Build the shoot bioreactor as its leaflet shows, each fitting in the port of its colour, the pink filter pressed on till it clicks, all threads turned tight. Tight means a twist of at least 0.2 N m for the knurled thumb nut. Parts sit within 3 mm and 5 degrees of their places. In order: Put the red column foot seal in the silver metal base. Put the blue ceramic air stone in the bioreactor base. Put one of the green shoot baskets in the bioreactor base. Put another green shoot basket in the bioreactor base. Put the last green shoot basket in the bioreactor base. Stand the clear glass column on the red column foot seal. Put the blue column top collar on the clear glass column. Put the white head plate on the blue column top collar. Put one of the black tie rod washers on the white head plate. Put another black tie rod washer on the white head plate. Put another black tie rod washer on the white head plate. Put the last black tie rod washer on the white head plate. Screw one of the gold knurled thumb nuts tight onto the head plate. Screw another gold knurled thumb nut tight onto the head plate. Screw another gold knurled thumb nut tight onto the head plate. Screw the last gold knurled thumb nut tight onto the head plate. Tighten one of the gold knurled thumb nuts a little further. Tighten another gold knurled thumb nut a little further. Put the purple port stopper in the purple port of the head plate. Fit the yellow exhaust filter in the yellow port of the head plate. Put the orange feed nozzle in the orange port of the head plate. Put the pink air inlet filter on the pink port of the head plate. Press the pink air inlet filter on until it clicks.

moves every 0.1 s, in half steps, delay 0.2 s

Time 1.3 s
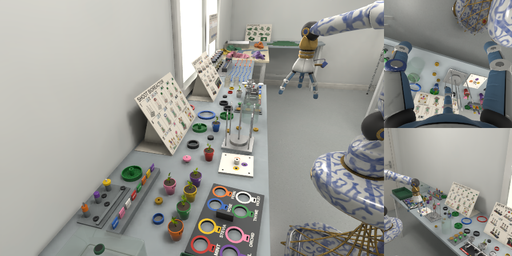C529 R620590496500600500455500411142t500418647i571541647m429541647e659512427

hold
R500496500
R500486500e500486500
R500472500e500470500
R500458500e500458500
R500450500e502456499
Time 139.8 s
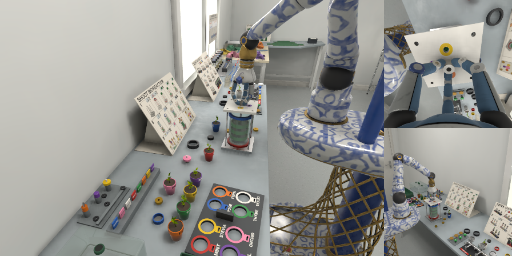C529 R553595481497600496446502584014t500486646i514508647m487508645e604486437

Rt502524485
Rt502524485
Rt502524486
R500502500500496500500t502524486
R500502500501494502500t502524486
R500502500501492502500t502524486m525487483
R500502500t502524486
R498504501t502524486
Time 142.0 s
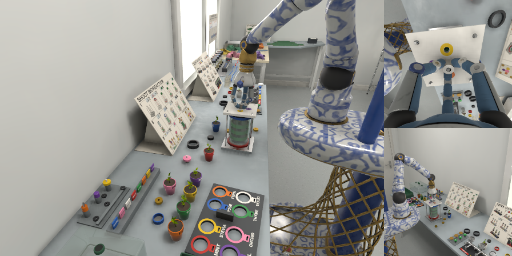C529 R553599481496600496442501582014t500486646i513508647m486507646e601487437

R501510502t502524486
R500508500t502524485
Rt502524485
Rt502524485
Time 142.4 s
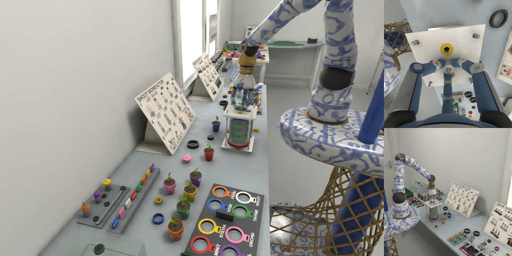C529 R553602481496600496442501582014t500486646i513508647m487507646e599488438

Rt502523485m526490483
Rt502523486
Rt501512494i482488488m514494493
Rt500500501i499500500m500499500
Rt500499500i501500500m499500500
Rt500499500i501500500m499501500
R500502500t500499499i501501499m499501499
Rt500498499i502501499m498501499
Rt500491499i508504499m492505500
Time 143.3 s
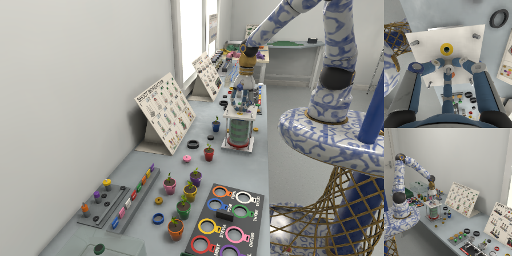C529 R553602481496600496442501582019t500483647i516509647m484508646e599488438

Rt500488500i509505500m491506501
Rt500491500i507504500m493504501
Rm495503501
Ri501500500m496503501
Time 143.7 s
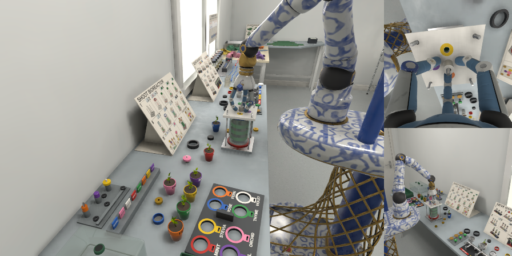C529 R553602481496600496442501582037t500472646i523514646m478512646e599488438

Rt500500501
Rm496503502
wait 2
R501468502
R501436502m496503502
R501424502m501500500e548480501
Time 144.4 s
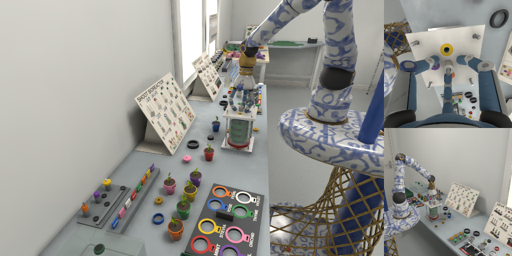C529 R553602481496600496442501582040t500472647i524514646m476514646e599488437

R500432500m502499499
R499458498
R500484500
Rm501499500
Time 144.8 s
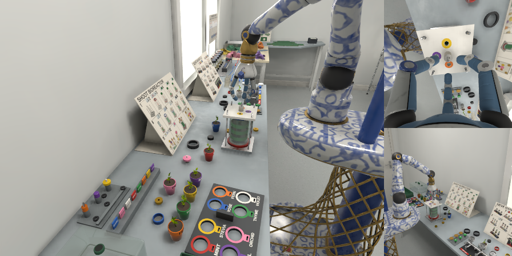C529 R553587481496600496442501582041t500472647i524514646m475515647e610484438

hold
hold
Rt500492502i507504502m494504502
Rt500475505i522513505m478512505
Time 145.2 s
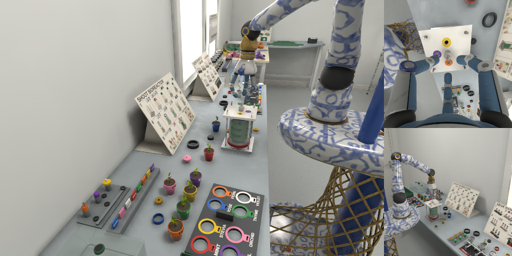C529 R553586481496600496442501582040t500472647i524514646m476514647e610484438

Rt500458503i537521503m464521503
Rt500459498i539522498m461522498
Rt500471495i527516495m472516495
Rt500485496
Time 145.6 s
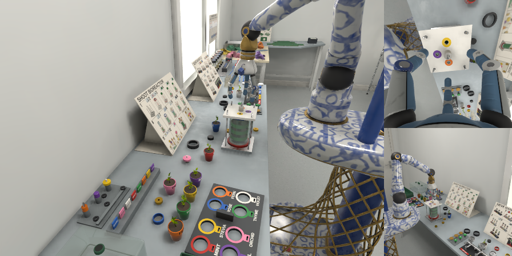C529 R553586481496600496442501582117t500433651i558533651m443533651e610484438

hold
Rt500498499
R497500499500496500500t500505500i498499500m502499500
R486500496500482500500t500513500i493496500m507496500
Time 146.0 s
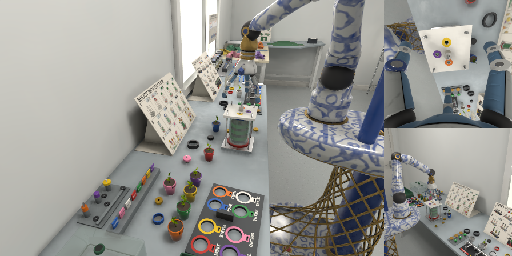C529 R553586481496600496442501582142t500418647i571541647m429541647e610484438

R474500494502462499500t500512500i490494500m510494500
R460500490503442501500t500509499i491495499m509495499
R451500486504430503500t500506499i491495499m508495499
R446500484504422503500t500505500i490494500m509495500e468512504
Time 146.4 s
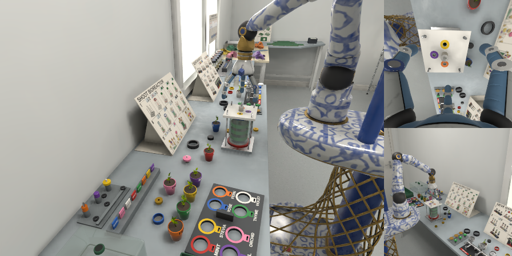C529 R549587480497600496428501570126t500430647i562536647m438536647e608484439

R445500482504420500500t500505500i489494500m510494500
R445500482503420501500t500505500i489494500m510494500
R446500484503420501500t500507500i490494500m509495500
R446502484503420501500t500508500i490494500m510494500
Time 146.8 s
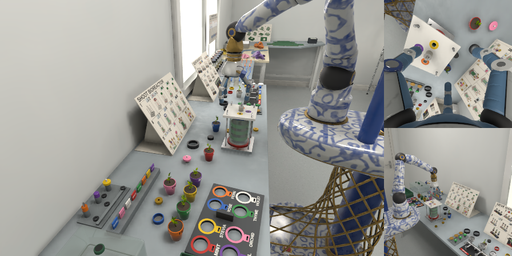C529 R537586476499600498401499514101t500438647i548528647m450529647e600487441

R443502483503420501500t500508500i490494496m510494498e462518502
R446500484501422502500t500508500i490494493m510494495e464520501
R449500486500428500500t500508500i489494488m510494490
R459500488500442500500t500509500i489494490m511494488
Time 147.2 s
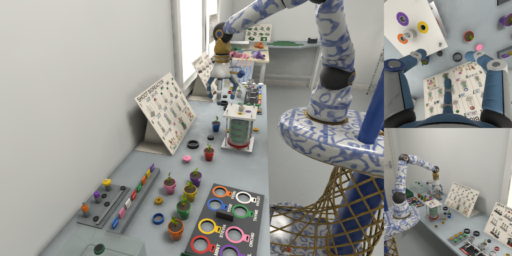C529 R527587474500600499407500464079t500446647i537522645m460523646e594490442

R471500493501458502500t500511494i490494493m510494491
R486498496501476502500t500512490i491495497m510495495
Rt500512487i494497499m509495498
R500500500t500511491i495497499m505497499
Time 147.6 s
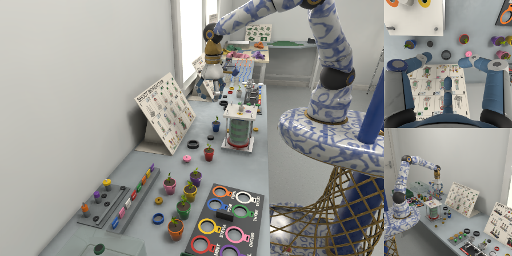C529 R519587472500600500428500431047t500461641i523514633m475514633e588493443

Rt500509496i496497500m505497500
Rt500507499
Rt500505500 B500501500
Rt500505500 B501505500
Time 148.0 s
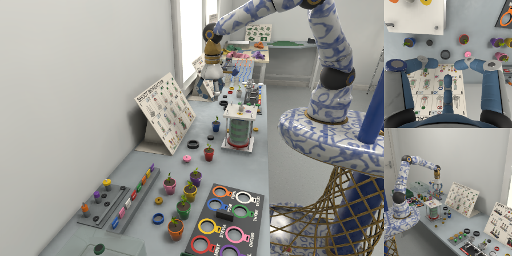C529 R519587472500600500428500430031t500472633i518511633m481511633e588493443

Rt500503499m501500499 B503512500
Rt500505498i495497497m505497497 B506520500
Rt500503500i499500500m501500500 B508528500
Rt500503499i496498498m504498498 B509536500
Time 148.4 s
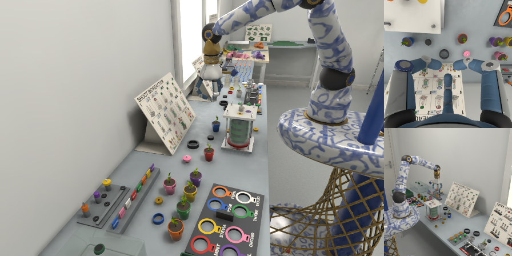C529 R516587468500600500428500431024t500479632i516509632m484510632e585493440

Rt500500501i502501501m498501501 B511542500
Ri502501501m498501501 B513547500
B514552500
B515557500
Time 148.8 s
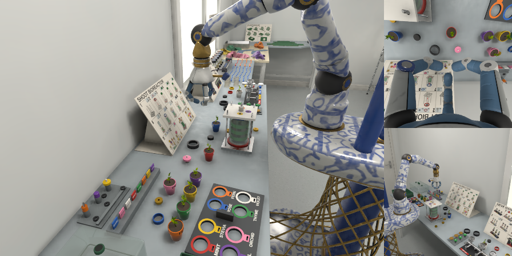C529 R504587455500600500428500431021t500481632i516509632m485509632e573493427

B516560500
B516561500
B516561500
B516561500
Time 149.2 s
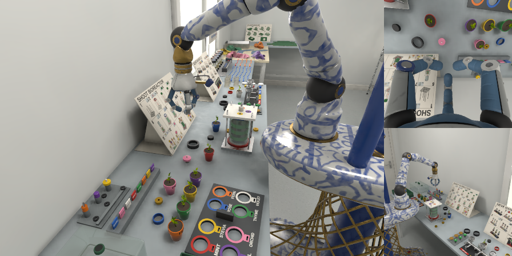C529 R487587437500600500428500431023t500480633i517509632m483510632e556493408

B516561500
B516558500
B515554500
B513550500
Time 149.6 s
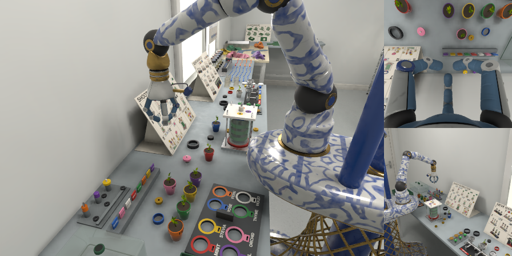C529 R472587419500600500428500431023t500480633i517509632m483510632e543493393

B511545500
B510539500
B509532500
B507525499
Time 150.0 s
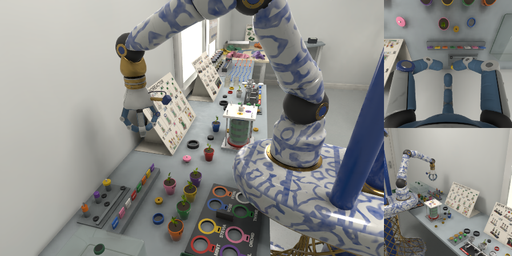C529 R457587402500600500428500431023t500480633i517509632m483510632e526493374

B504517500
B502508500
hold
hold
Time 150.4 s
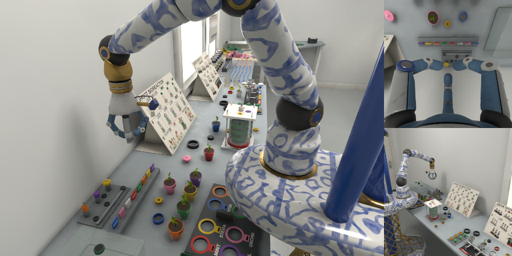C529 R451587396500600500428500431023t500480633i517509632m483510632e521493369

hold
R499500498
hold
hold
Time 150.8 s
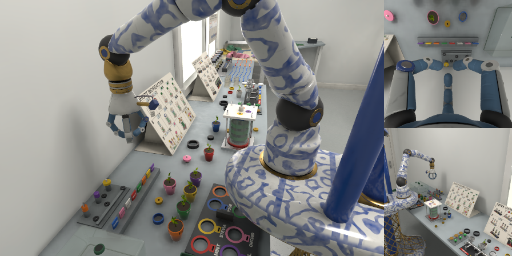C529 R452587397500600500428500431023t500480633i517509632m483510632e521493368

hold
R488522502
R471546505
R451572506
R443586508
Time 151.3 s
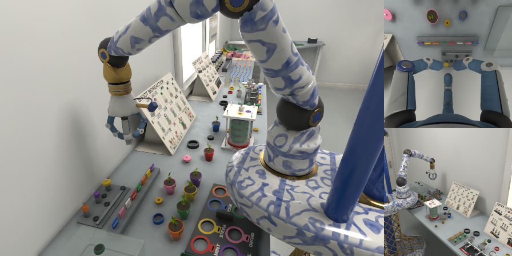C529 R450590397500600500428500431023t500480633i517509632m483510632e519494368

R439594510
R439596510e430578506
R441594509
R443588508
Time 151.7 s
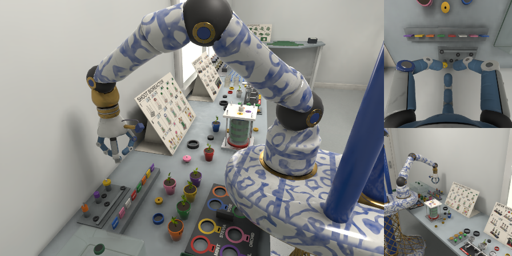C529 R436610399501600500428501431023t500480633i517509632m483510632e502510369

R454570507
R468550504
R483526502
hold
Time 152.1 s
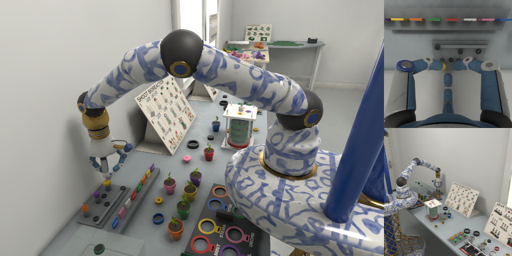C529 R427625401501600500428501431023t500480633i517509632m483510632e492524372

R500500500
hold
R503502501500502500500
R511518512500514500500
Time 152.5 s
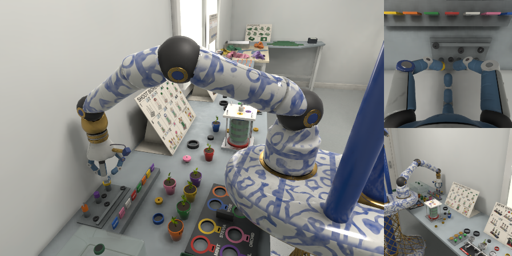C529 R426626401500600500428500431023t500480633i517509632m483510632e492525373

R525536525500528500500
R532550533500536500500
R533556532500534500500e492516502
R522556520500522500500e489524501
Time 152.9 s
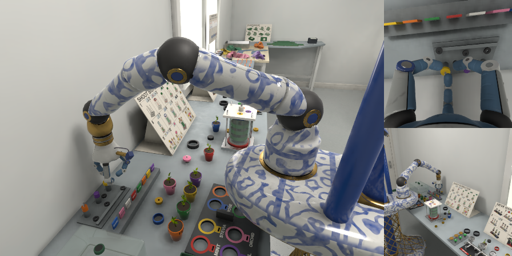C529 R430632405500600500418500443023t500480633i517509632m483510632e491526374

R509552509501510502500e488528502
R501540502
R500528500
R502520499
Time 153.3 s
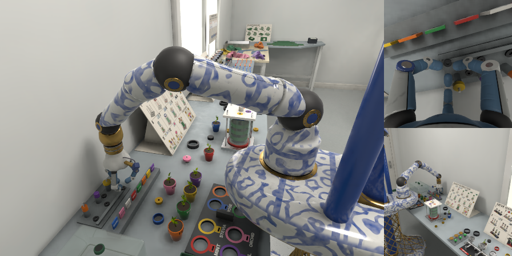C529 R433643408500600500412500452023t500480633i517509632m483510632e489531374

R500514500
R498508501
R500504500
R500502500
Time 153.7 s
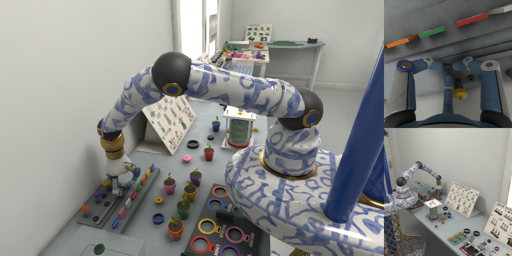C529 R433646408500600500412500452023t500480633i517509632m483510632e488533374

hold
Rt500503500i498499501m502499500
Rt500506500i497498501m504497500
Ri497498501
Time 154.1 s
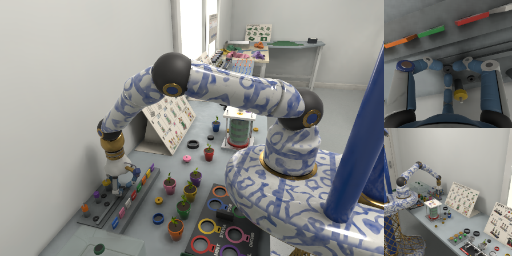C529 R433646407499600500412500452022t500481633i516509632m484510632e488534374

Rt500499499i496498500m504497500
Ri496498501m501500500
Rt500503498i499499499m502499498
Rt500506498i497498498m504498497
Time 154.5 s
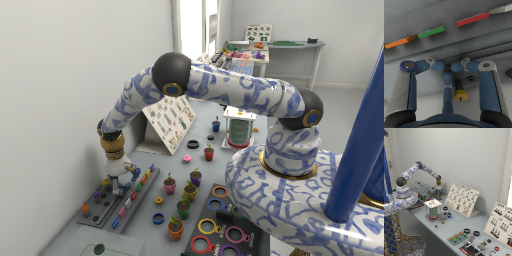C529 R433646407499600500412500452015t500482633i512507632m487507633e488533374

hold
Ri497498498
hold
Rm504498498
